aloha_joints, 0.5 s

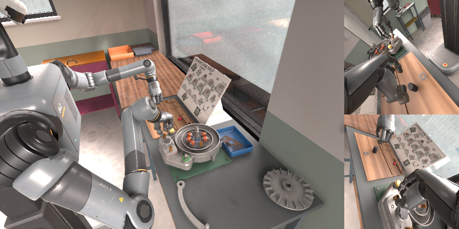R joints 30 23 -60 121 14 -84 41, 441 77 139, 2 -3 -100, 80 59 0, 21, tips 16 28 124, 25 65 125, 6 66 125, -13 40 67. L joints 12 58 -5 94 95 -91 -77, 483 379 103, -1 1 -100, -1 100 1, 21, tips 17 -20 108, 26 -72 109, 6 -44 75, -13 -40 67. Torso joints 760. Base. Camera 286 -575 702, 24 78 -58, 93 -35 -8
[0.202, 1.012, -0.089, 1.635, 1.659, -1.597, -1.343, 0.22, 0.017, -0.020, 0.108, 0.026, -0.072, 0.109, 0.006, -0.044, 0.075, -0.013, -0.040, 0.067, 0.525, 0.395, -1.043, 2.114, 0.239, -1.459, 0.708, 0.22, 0.016, 0.028, 0.124, 0.025, 0.065, 0.125, 0.006, 0.066, 0.125, -0.013, 0.040, 0.067, 0.760, 0.000, 0.000, 0.000]

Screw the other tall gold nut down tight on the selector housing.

[0.202, 1.012, -0.089, 1.635, 1.659, -1.597, -1.343, 0.22, 0.017, -0.020, 0.108, 0.026, -0.072, 0.109, 0.006, -0.044, 0.074, -0.013, -0.040, 0.066, 0.529, 0.393, -1.040, 2.117, 0.242, -1.465, 0.707, 0.21, 0.016, 0.029, 0.124, 0.025, 0.065, 0.125, 0.006, 0.066, 0.125, -0.013, 0.041, 0.066, 0.760, 0.000, 0.000, 0.000]
